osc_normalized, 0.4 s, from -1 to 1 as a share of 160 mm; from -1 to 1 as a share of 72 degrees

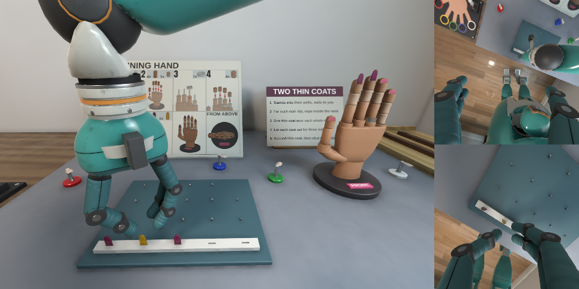R 403 -1 67, 0 -1 -100, 32 -95 0, 15, tips 0 -17 146, 12 16 146, -12 16 147. L 354 113 405, 0 0 -100, 0 -100 0, 126, tips 0 75 145, 12 -74 147, -12 -74 147. Base. Head -20 24. Camera 194 -31 260, 86 -31 -41, -34 -94 0

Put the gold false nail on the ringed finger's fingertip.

[-0.003, 0.028, -0.050, 0.000, 0.000, 0.025, 0.76, 0.000, 0.000, 0.000, 0.000, 0.000, 0.000, 0.000, 0.000, 0.000, 0.000, 0.000, 0.000, 0.000, 0.000, 0.000, -1.00, 0.000, 0.000, 0.000, 0.000, 0.000, 0.000, 0.000, 0.000, 0.000, 0.000, 0.000, 0.000, 0.000, 0.000]
